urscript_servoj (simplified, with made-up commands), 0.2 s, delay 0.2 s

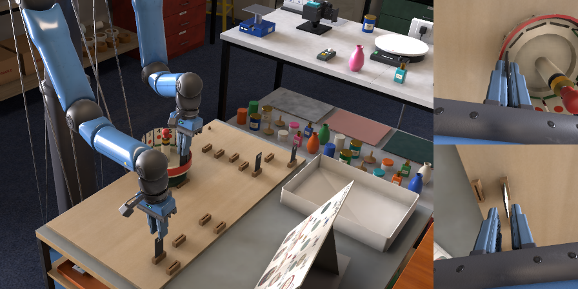R joints 12 32 68 6 -101 -101, 612 -307 121, 0 10 -99, -100 -1 0, 18. L joints -28 11 105 5 -113 121, 439 0 146, 0 -10 -100, -100 -1 0, 6. Torso joints 830. Base. Camera 1314 -1081 1066, -48 69 -54, 80 60 6
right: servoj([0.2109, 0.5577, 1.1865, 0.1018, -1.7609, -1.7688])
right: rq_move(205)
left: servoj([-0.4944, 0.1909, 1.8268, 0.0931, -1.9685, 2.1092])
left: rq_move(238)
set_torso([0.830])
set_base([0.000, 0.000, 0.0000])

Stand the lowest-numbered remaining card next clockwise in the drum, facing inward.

right: servoj([0.2106, 0.5620, 1.1774, 0.1015, -1.7572, -1.7689])
left: servoj([-0.4931, 0.1830, 1.8030, 0.0923, -1.9383, 2.1050])
left: rq_move(254)
set_base([0.000, 0.000, 0.0001])
